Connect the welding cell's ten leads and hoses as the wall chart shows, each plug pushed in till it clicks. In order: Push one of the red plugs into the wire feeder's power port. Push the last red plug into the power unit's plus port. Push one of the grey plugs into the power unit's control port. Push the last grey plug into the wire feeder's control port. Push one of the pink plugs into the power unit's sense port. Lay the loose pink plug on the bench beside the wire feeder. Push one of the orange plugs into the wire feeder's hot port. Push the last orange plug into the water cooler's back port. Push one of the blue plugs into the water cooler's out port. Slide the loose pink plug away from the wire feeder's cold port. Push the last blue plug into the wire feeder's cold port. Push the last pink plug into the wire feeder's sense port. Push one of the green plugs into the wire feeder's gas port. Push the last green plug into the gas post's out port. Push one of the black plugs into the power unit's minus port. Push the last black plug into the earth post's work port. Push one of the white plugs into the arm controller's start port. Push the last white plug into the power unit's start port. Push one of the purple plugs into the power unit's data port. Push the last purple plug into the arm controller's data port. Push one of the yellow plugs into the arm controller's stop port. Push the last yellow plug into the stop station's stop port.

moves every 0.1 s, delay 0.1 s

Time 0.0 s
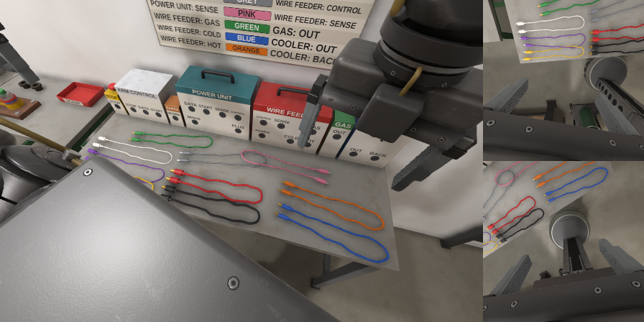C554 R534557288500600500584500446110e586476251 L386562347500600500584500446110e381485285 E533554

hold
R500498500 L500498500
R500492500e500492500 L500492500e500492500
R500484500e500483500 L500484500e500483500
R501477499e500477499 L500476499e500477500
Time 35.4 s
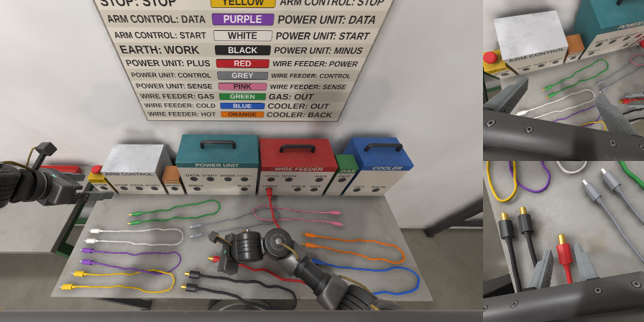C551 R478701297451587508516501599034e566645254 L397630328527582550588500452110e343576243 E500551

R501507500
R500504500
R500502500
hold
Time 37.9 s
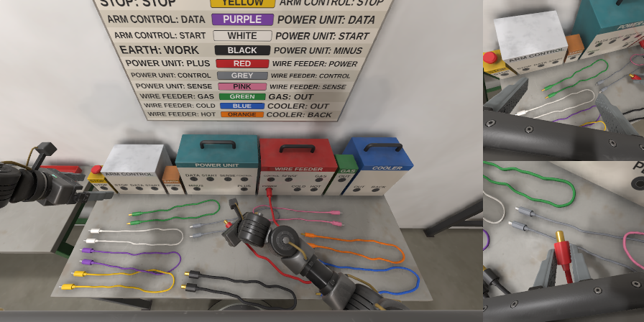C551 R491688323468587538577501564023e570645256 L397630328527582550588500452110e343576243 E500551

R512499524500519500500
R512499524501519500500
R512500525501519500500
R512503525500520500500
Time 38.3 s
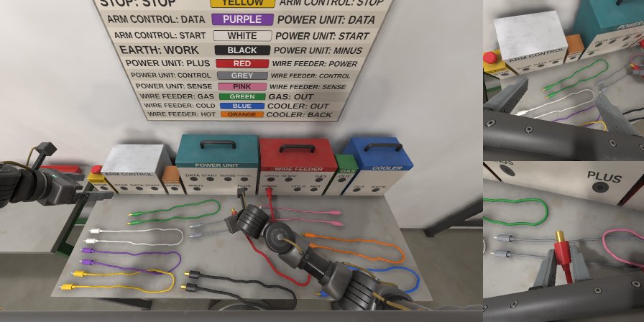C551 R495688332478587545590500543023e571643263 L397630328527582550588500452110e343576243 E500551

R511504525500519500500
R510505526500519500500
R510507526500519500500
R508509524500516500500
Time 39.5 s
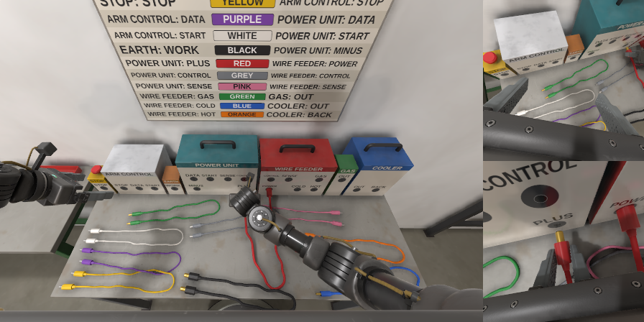C551 R503695353500587550600500500023e561638276 L397630328527582550588500452110e343576243 E500551

hold
hold
hold
R500500503500501501500
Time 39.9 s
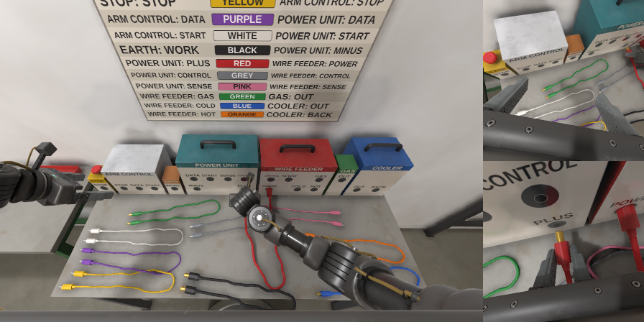C551 R503695353500587550600500500023e561638276 L397630328527582550588500452110e343576243 E500551

R499500505
R499500507
R500500507
R501499508
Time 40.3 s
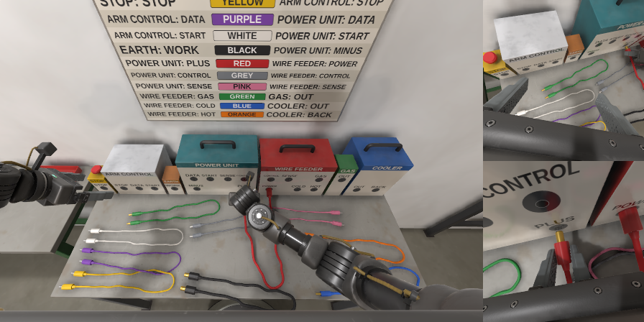C551 R502695355500587550600501499023e560638277 L397630328527582550588500452110e343576243 E500551

R501499507
R500500505
hold
hold
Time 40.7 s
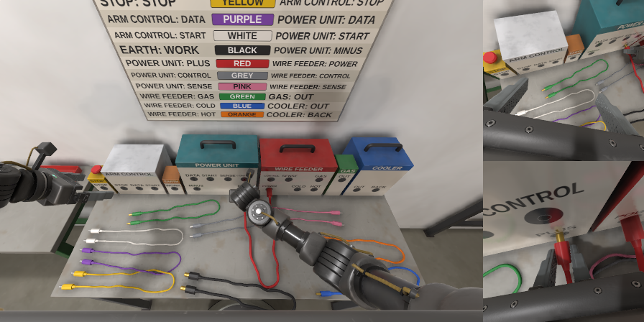C551 R502695358500587550600501499023e558637278 L397630328527582550588500452110e343576244 E500551

hold
R500500509
R500500516
R501500516
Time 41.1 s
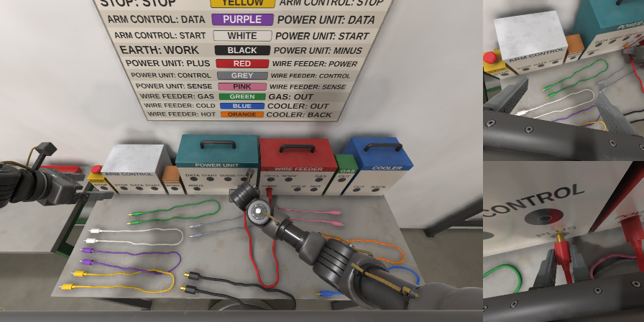C551 R502695359500587550600501499023e558637278 L396630329527582550588500452110e343576244 E500551

R501500513
hold
hold
hold
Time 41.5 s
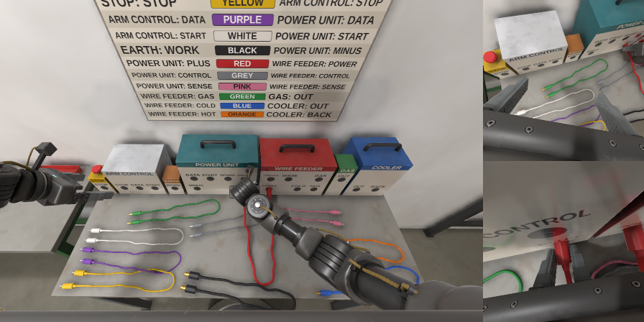C551 R502695362500587549600500500023e556636281 L397630329527582550588500452110e343576244 E500551

hold
R500500504
R500500501501501500516
R500500500
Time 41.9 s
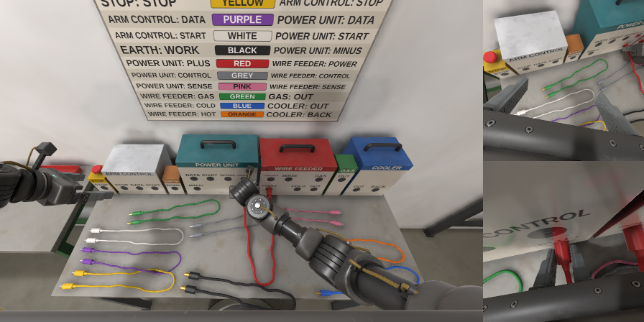C551 R502695361500587550600500499027e556636280 L397630329527582550588500452110e343576244 E500551

hold
hold
R500498497
R500489493
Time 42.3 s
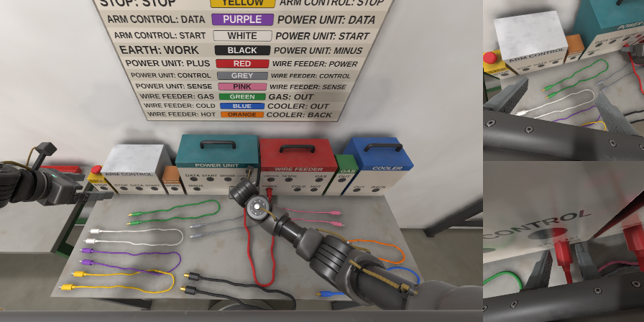C551 R502695361501587550600500499039e556636280 L397630328527582550588500452110e343576244 E500551

R500480488500499500500
R498475484503496500500
R495476483506492500500
R491481485508488501500e526500500
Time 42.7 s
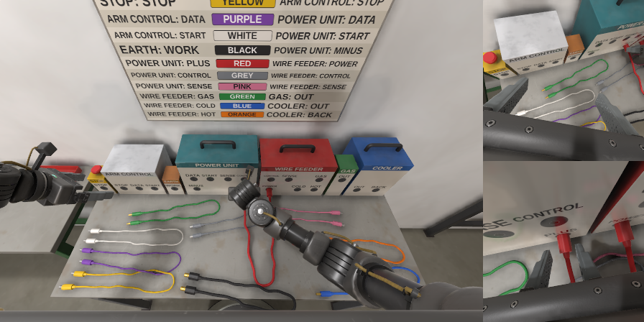C551 R501686355497585553600500504039e564637278 L397630328528582550588500452110e343576243 E500551

R488486488510485501488e526499501
R487489489511483502500e525499500
R485491488511482503500
R484493488510482503500
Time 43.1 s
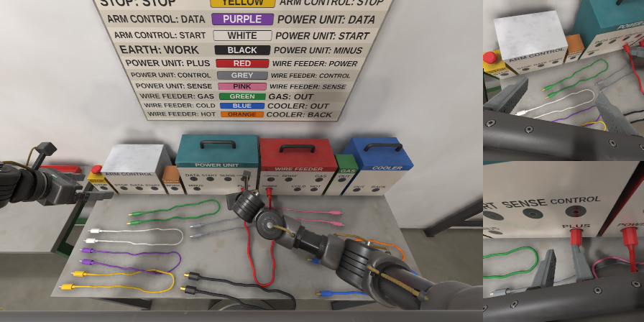C551 R497681350484577562597500524027e571637278 L397630328528582550588500452110e343576243 E500551

R482494487509482503500
R482495487508482504500
R482497487507482505500
R481498487506481504500e514497501
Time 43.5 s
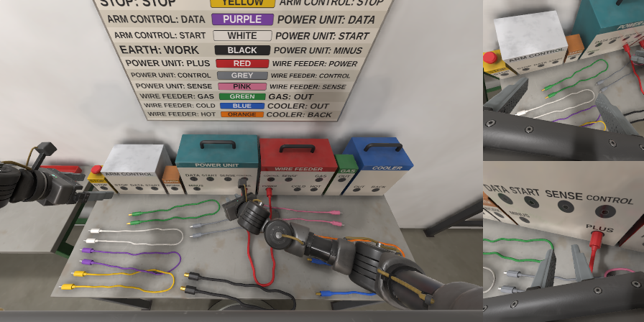C551 R489679345465568565588500548027e578636277 L397630328527582550588500452110e343576244 E500551

R481499487505480504500e513495505
R482500487504480503500e510494507
R482502486502480502500e507493509
R482502486501480501500
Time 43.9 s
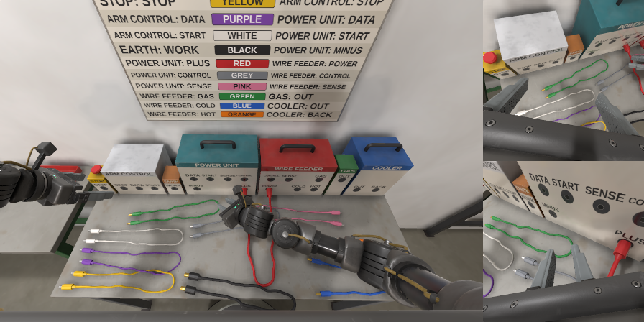C551 R481678339444561556571500570027e583635278 L396630328527582550588500452110e343576243 E500551

R481502486499479500500
R482504486498479498500
R482504486498480497500
R484505486497481495500
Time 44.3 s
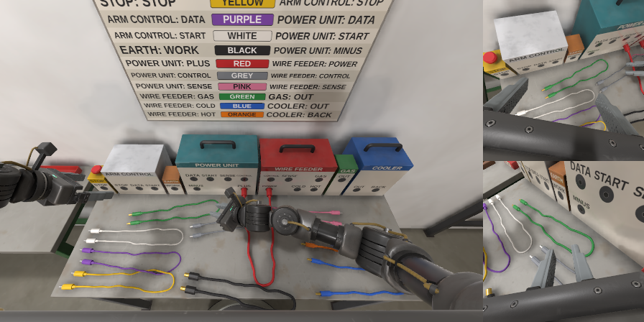C551 R473680333430563535545500589027e582630286 L396630328527582550588500452110e343576243 E500551

R484506486497481493500
R485506487497481492500
R486507487497481491500
R486508487498482490500
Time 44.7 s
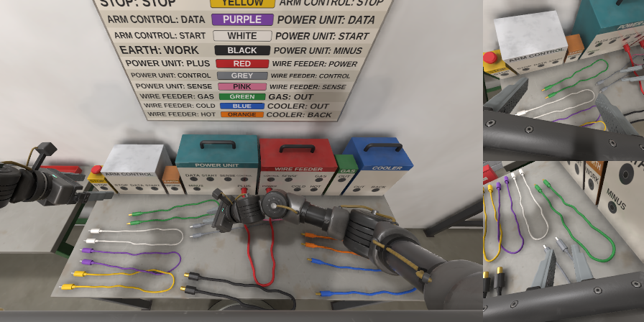C551 R467682328430570516523500597027e576626294 L397630328527582550588500452110e343576243 E500551

R486509487499482489500
R487509488499483489500
R488510489499483489500
R489513490500483489500
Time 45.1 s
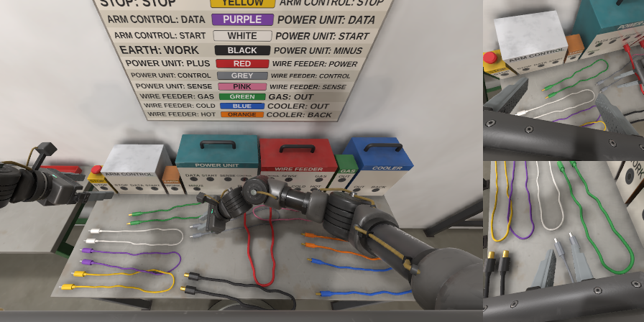C551 R461687322441581496494500600027e559618304 L397630328527582550588500452110e343576243 E500551

R491514492501485489500
R495509495501491493500
R499503498501496497500
hold
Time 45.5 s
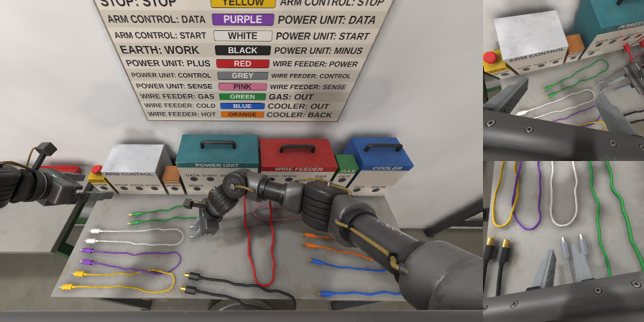C551 R459691320451587490480501598027e549613306 L397630328528582550588500452110e344576243 E500551

hold
hold
hold
R495514498500499500500
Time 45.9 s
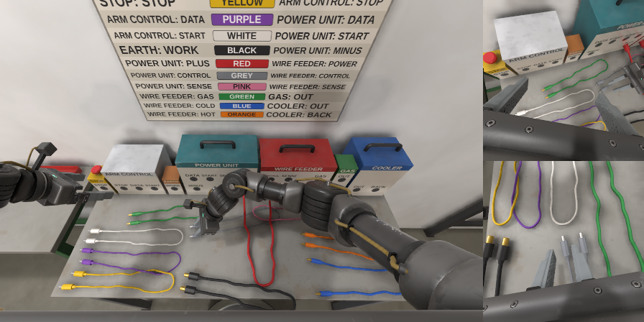C551 R459691320451587490480500598027e548613306 L396630328527582550588500452110e343576243 E500551

R491527498500498500500
R493528498
R497520500
R501515499
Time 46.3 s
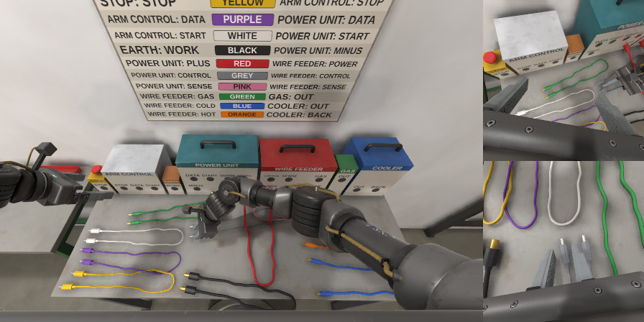C551 R456701319451587489478500598027e541615302 L397630328527582550588500452110e344576243 E500551

R501512500
R501507500
R500504500
hold
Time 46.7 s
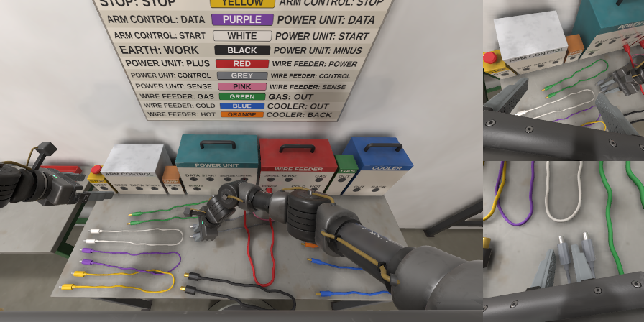C551 R456704319451586489478500598027e539616301 L396630328527582550588500452110e343576243 E500551

hold
hold
R500500500500500500473
hold
hold
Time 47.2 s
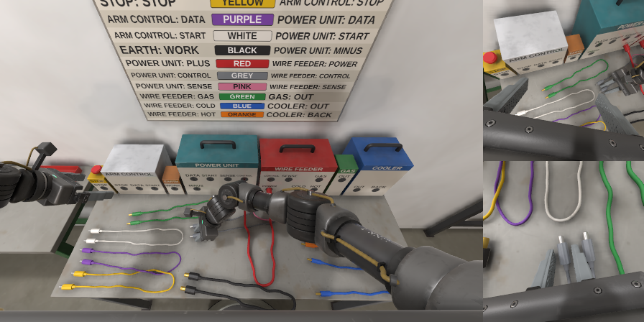C551 R456705319451587489478500598027e539616301 L396630328527582550588500452110e343576243 E500551

hold
hold
hold
R501496500
R503489501
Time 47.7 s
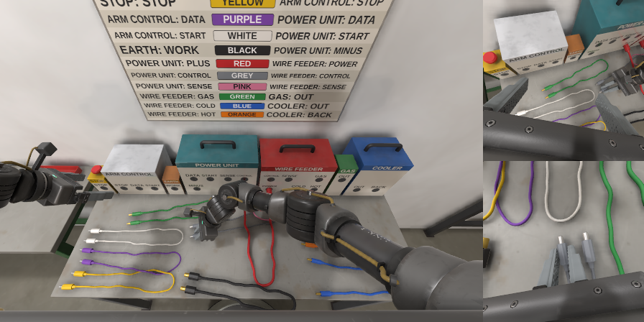C551 R456704319451587489478500598015e539616301 L397630328527582550588500452110e343576243 E500551

R505483502500503500500e518497509
R508480505500509500500
R512479506500514500500
R515481508500518500500
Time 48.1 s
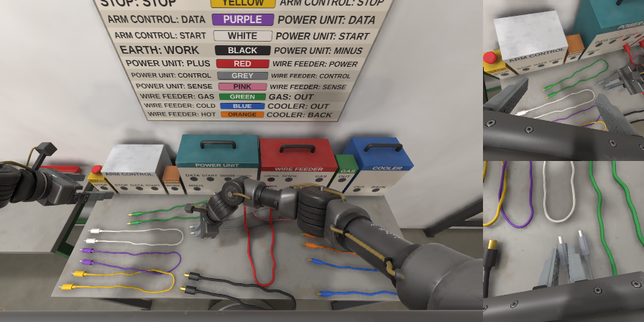C551 R459698321451587493486500599015e546615303 L397630328528582550588500452110e343576243 E500551

R516483508500519501500
R515484509500520501500
R515486509500520500500
R516487510500520500500
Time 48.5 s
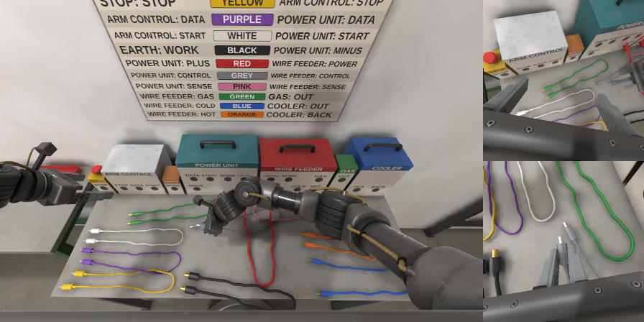C551 R465690324450586507514500599015e558619303 L396630328528582550588500452110e343576243 E500551

R516488510500520500500
R517489510500520500500
R517489510500520500500
R517490510500521500500
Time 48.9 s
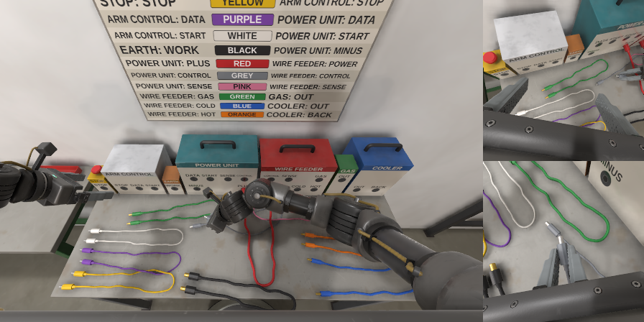C551 R473685329455587523545500589015e567623299 L397630328528582550588500452110e343576243 E500551

R516490510500520500500e508505495
R517491510500520500500e507504496
R517491510500520500500
R518491511500520500500
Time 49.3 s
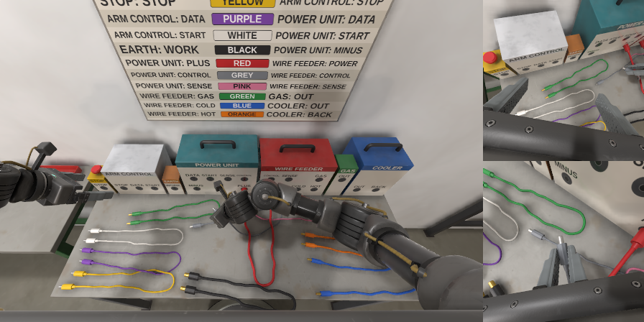C551 R480681333463586534569501572015e570625296 L397630328527582550588500452110e343576243 E500551

R518492511500520499500
R519493511500520499500
R518493512500520500500
R518493513500521500500
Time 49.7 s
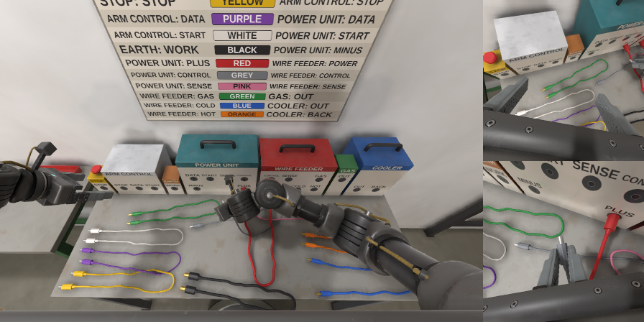C551 R488677338475587543587501549015e570628293 L397630328527582550588500452110e343576243 E500551

R518493513501520500500
R519493513501520499500
R520494515500520499500
R519496516500521500500
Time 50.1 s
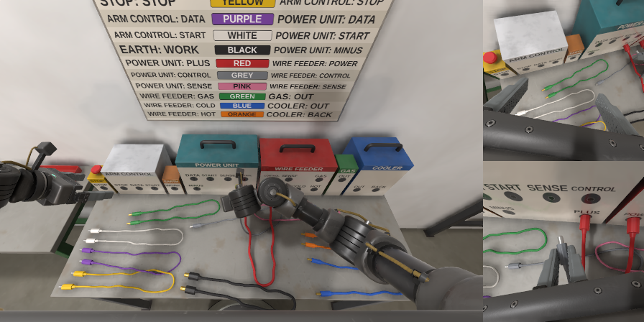C551 R494675343487586548597500526015e569630290 L397630328527582550588500452110e343576243 E500551

R518497518500519500500
R515499520500515500500
R511501519500510500500
R506503516
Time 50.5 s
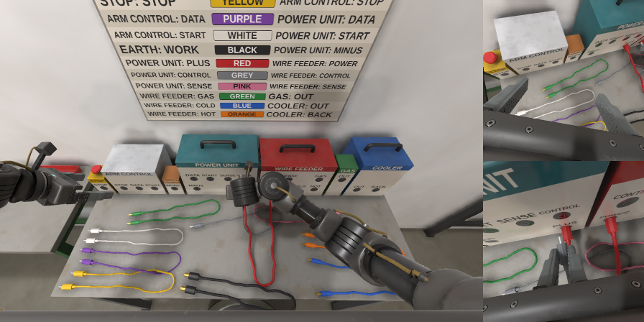C551 R502674352500587550600500500015e566630290 L397630328527582550588500452110e343576243 E500551

R503503511
hold
R500499501500500500500
R500499499
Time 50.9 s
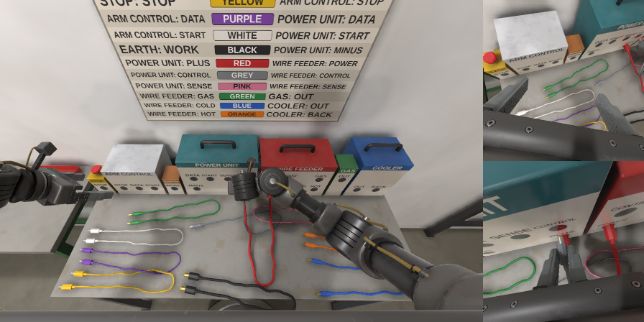C551 R502675354500587550600500499015e567628292 L397630328527582550588500452110e343576243 E500551

hold
hold
R500500503e500495505
R500500506
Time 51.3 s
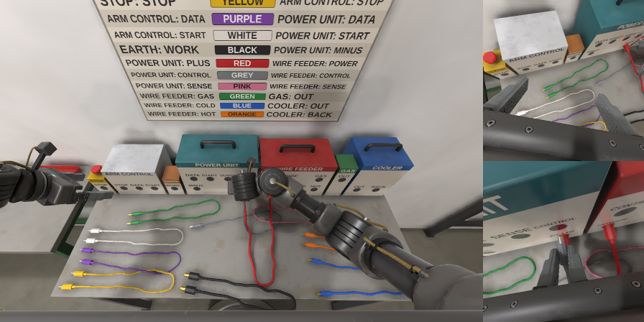C551 R502675354500587550600500499015e567628292 L397630328527582550588500452110e343576243 E500551

R501500507500499499500
R500500507
R500500508500500500500
R500500507
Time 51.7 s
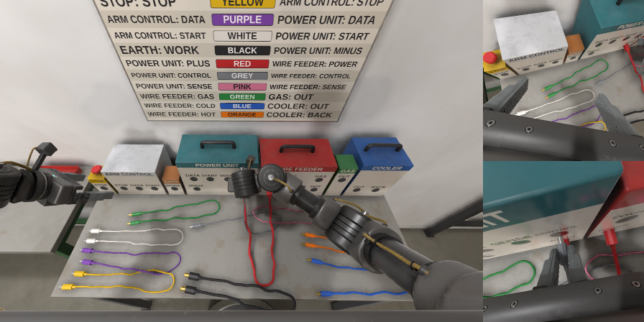C551 R502676358501587550600500500015e566626295 L397630328527582550588500452110e343576243 E500551

R501500504
hold
hold
R500500507
R500500512
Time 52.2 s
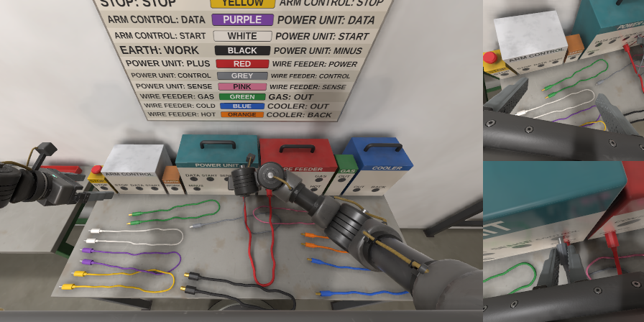C551 R502676359500587550600500500015e566625296 L397630329527582550588500452110e343576244 E500551

R500500512
R500500510
hold
hold
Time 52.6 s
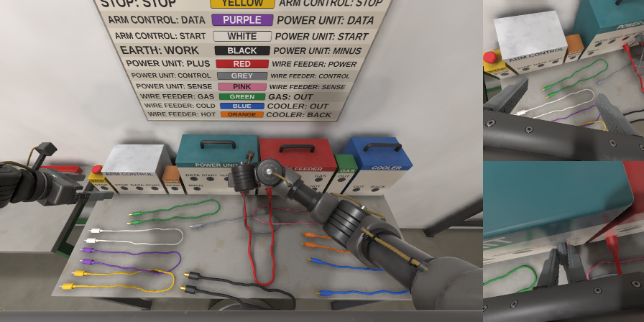C551 R502676362501587549600500500015e565624298 L396630329527582550588500452110e343576244 E500551

R501500503
R501500500501500500516
hold
R500500500
hold
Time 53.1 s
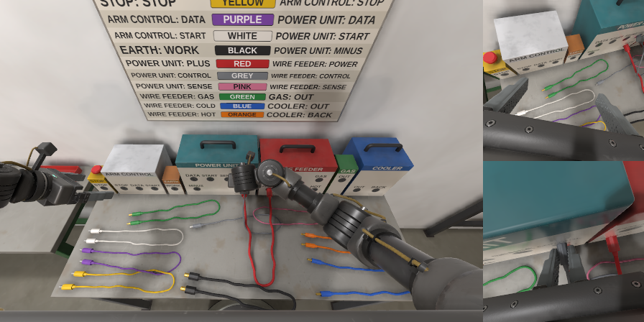C551 R502676361501587550600499499025e566624297 L397630328527582550588500452110e343576243 E500551

hold
hold
R500498499
R500489493
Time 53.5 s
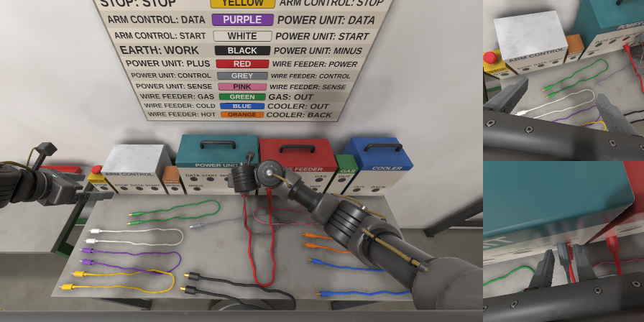C551 R502676361501587550600499500031e566624297 L397630328527582550588500452110e343576243 E500551

R499480486500499500500
R496476482500496500500
R491477480501491500500
R487484482501486500500
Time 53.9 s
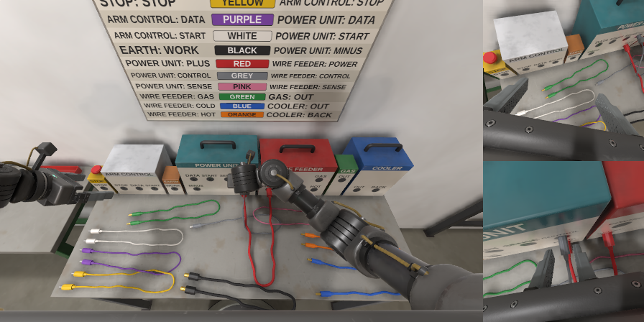C551 R501668356498587550600500504031e562630289 L396630328527582550588500452110e343576243 E500551

R483492484502483500496
R481499486502481500500
R480503486501480500500e508496508
R480505488501480501500e510492512
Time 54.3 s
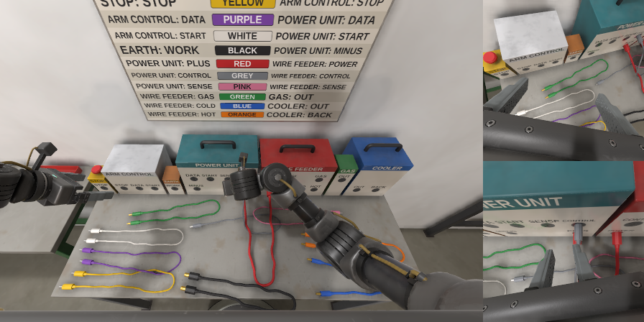C551 R495665350487585551597500525027e562632287 L397630328528582550588500452110e343576243 E500551

R480506489501480501500e513491514
R480508489501480501500
R480509490501480501500
R481509491501480501500
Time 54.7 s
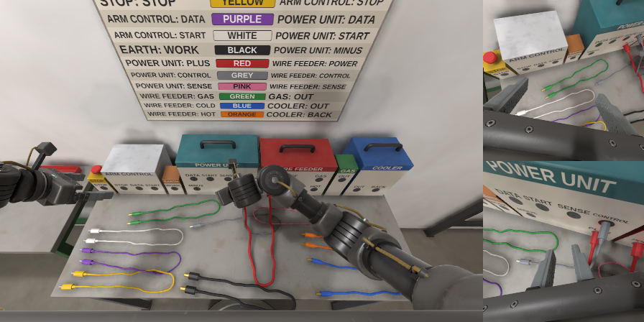C551 R487667345473584546586499551027e566628292 L397630328527582550588500452110e343576243 E500551

R482509491501480502500
R482510491501480502500
R483510491501480502500
R482510491501480501500
